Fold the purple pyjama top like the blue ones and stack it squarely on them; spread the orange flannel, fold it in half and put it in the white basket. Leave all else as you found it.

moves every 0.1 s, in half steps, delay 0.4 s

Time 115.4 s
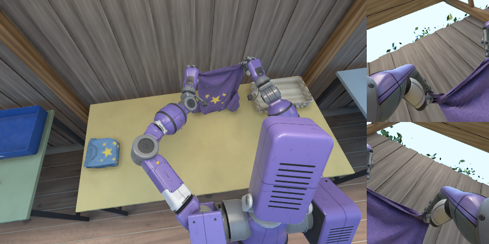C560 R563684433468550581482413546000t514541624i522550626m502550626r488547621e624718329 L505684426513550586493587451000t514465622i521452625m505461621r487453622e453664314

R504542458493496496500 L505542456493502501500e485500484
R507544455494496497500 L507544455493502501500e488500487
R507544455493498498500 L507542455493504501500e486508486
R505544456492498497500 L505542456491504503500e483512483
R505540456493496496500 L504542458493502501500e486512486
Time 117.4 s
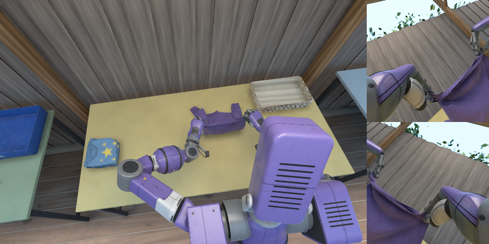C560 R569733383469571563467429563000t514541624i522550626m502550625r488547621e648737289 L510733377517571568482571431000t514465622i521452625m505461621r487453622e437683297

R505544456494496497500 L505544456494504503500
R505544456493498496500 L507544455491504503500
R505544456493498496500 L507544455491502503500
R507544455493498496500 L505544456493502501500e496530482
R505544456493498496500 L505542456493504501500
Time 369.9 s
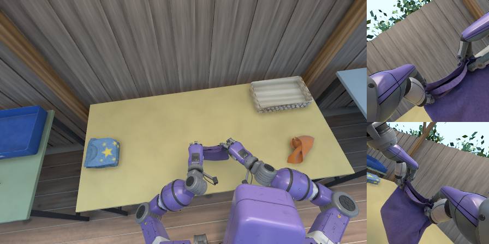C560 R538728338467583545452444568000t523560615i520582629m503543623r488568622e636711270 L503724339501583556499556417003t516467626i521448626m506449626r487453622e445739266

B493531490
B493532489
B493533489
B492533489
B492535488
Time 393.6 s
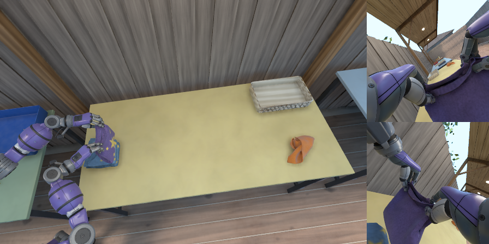C560 R373733344539582542555443560000t522561615i520582629m503543624r488568622e381724246 L372729379556582511419557484003t518467626i521448626m506450626r487453622e277707317

hold
hold
hold
hold
hold
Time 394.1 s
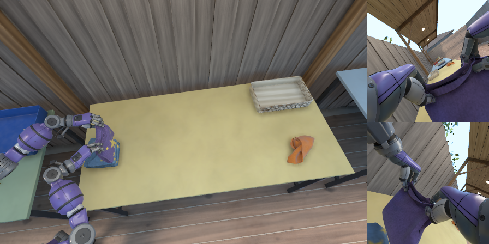C560 R374733344539582542555443560000t522561615i520582629m503543624r488568622e381724246 L373729379556582511420557484003t518467626i521448626m506450626r487453622e277707317

hold
hold
hold
hold
hold
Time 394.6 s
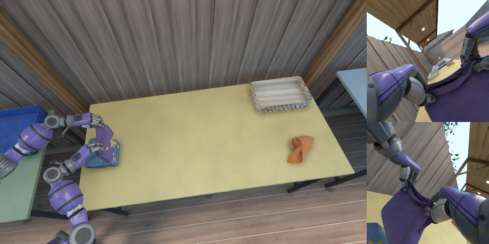C560 R374733344539582542555443560000t522561615i520582629m503543624r488568622e381724246 L373729379556582511420557484003t519467626i521448626m506450626r487453622e277707317

hold
hold
hold
hold
hold
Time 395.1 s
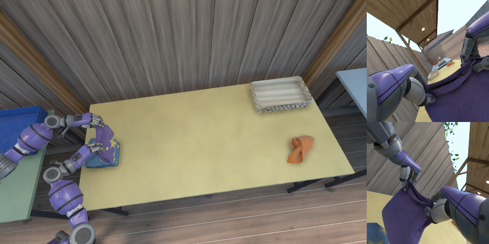C560 R374733344539582542555443560000t522561615i520582629m503543624r488568622e382724246 L372729379556582511420557484003t519467626i521449626m506450626r487453622e277707317

hold
hold
hold
hold
hold
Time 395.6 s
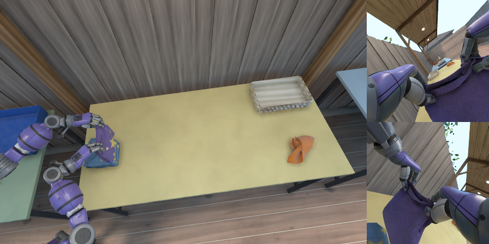C560 R374733344539582542555443560000t522561615i520582629m503543624r488568622e381724246 L372729379556582511420557484003t519467626i521449626m506450626r487453622e277707317

hold
hold
hold
hold
hold
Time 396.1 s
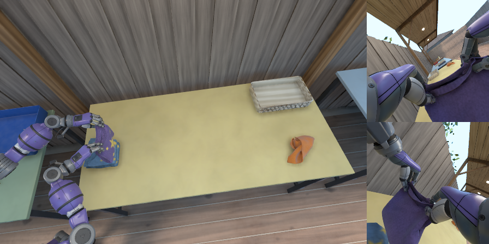C560 R374733344539582542555443560000t522561615i520582629m503543624r488568622e381724246 L372729379556582511420557484003t519467626i521449626m506450626r487453622e277707317

hold
hold
hold
hold
hold
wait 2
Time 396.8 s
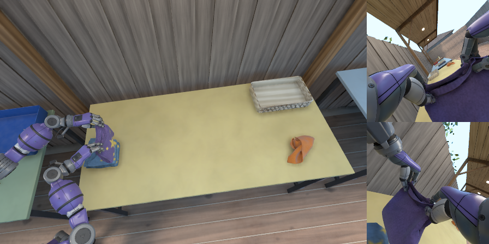C560 R374733344539582542555443560000t522561615i520582629m503543624r488568622e381724246 L372729379556582511420557484003t519467626i521449626m506450626r487453622e277707317

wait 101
R503508500503500497500 L504506501501500496500
R508516500506500494500 L508514500502500490500
R513522499507500493500 L510520499502500490500
R511520500507500493500e507506487 L508518500502500490500
R510520499507500493500 L508518500503500489500
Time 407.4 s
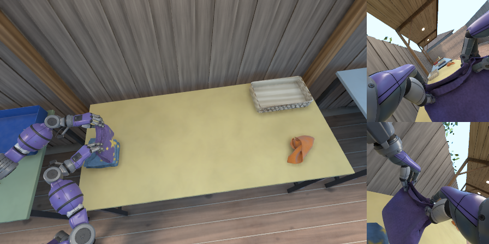C560 R374733344539582542555443560000t522561615i520582629m503543624r488568622e381724246 L373729379556582511420557484003t518467626i521449626m506450626r487453622e277707317

R510518499510500493500 L508518500503500489500
R510520499510500493500 L508518500502500490500
R508520500507500493500 L507518499503500492500
R504518499504500496500 L504516499502500493500
R500516500503500497500 L500518500
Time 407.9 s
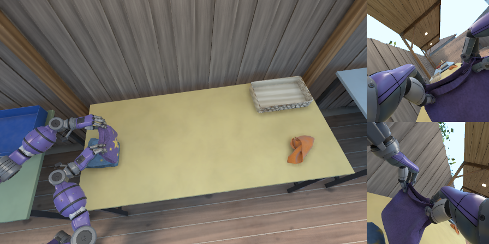C560 R376738344544577547552436557000t522562614i520582629m503543624r488568622e383727243 L375734379563576512425565485003t518467626i521448626m506450626r487453622e281710315

R497514500503500497500 L499514499500500497500
R496516499 L496514499501500496500
R496516499503500497500 L494514500
R497514500 L497514500
R497508500 L500508500501500499500
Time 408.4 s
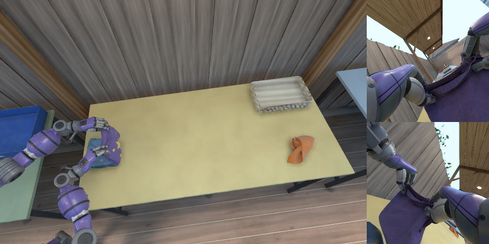C560 R378742344547571552548430553000t522562614i520582629m503543623r488568622e382730240 L377738379569571513430570486003t518467626i521448626m506450626r487453622e285710313

R500502500
hold
hold
L500500500
hold
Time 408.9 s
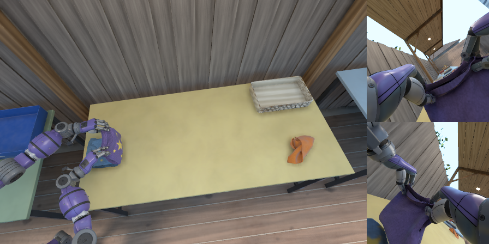C560 R377746344549570553547428552000t522562614i520582629m503543623r488568622e381732240 L376741379570570514432572487003t518467626i521448626m506450626r487453622e286710312

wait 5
R487498498 L486498500
R475496497 L473496498
R466496497e488502511 L465500495
R466496497e488500511 L468496495
R470502495501502499500e487504510 L472502497500500497500
R473504495 L473504495
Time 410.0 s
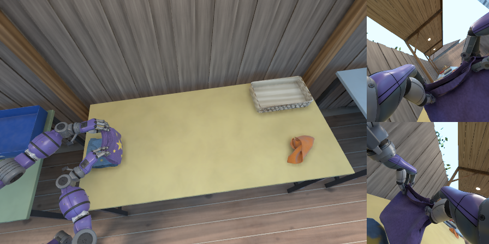C560 R377746344548570553547428552000t522562614i520582629m503543623r488568622e381732240 L375741379570570514432572487003t518467626i521448626m506450626r487453622e284713312

R473506498503500497500 L472508497500500497500
R472506497 L472506497501500496500
R473508495501500499500 L472506497
R472508497504500499500 L472506497500500497500e469514499
R473510498 L473510498499500496500e472514497
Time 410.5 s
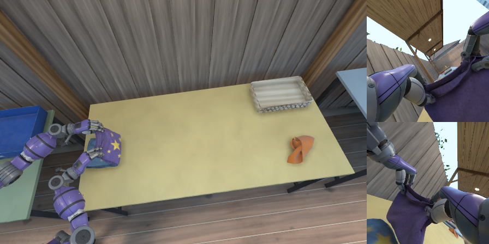C560 R368746343549569553547428551000t522562614i520582629m503543624r488568622e377733243 L367741378571569514432572487003t518467626i521448626m506450626r487453622e271724313

R473516498501500499500 L472516497e477516494
R475516497501500499500 L473516495501500496500e480518491
R473516495503500497500 L473516498e480516491
R472518497503500497500 L473518495500500497500e482518493
R473518498 L475516497500502497500e482516493
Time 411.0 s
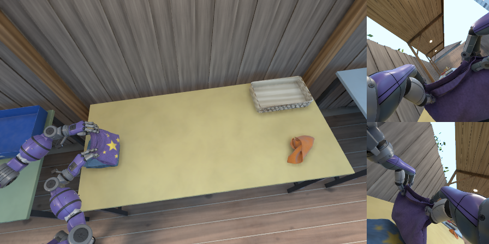C560 R361748342550567555545425549000t522562614i520582629m503543624r488568622e373736244 L359743377573567515435574487003t518467626i521449626m506450626r487453622e263728312

R477518497501500499500 L477518497501502496500e487514493
R480520497503500497500 L479520498501500496500
R483518497503500497500 L482520498
R482520498503500497500 L482520498500500497500
R482520498503500497500 L482520498501500496500
